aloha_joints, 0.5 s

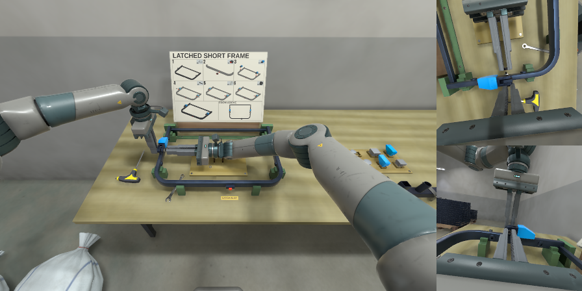R joints 74 6 -123 58 -134 -49 36, 660 206 83, 0 100 0, 100 0 0, 9. L joints 85 41 -94 90 -94 83 -41, 659 269 89, 0 0 -100, -100 0 0, 8. Torso joints 716. Base. Head 0 45. Camera 138 2 638, 70 0 -71, 0 -100 0
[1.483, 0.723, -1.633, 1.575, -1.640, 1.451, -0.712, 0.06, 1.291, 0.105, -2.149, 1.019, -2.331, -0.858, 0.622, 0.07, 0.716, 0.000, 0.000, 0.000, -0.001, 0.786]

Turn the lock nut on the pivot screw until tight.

[1.482, 0.724, -1.632, 1.574, -1.639, 1.449, -0.715, 0.00, 1.290, 0.093, -2.147, 1.009, -2.329, -0.853, 0.626, 0.00, 0.716, 0.000, 0.000, 0.000, 0.000, 0.786]
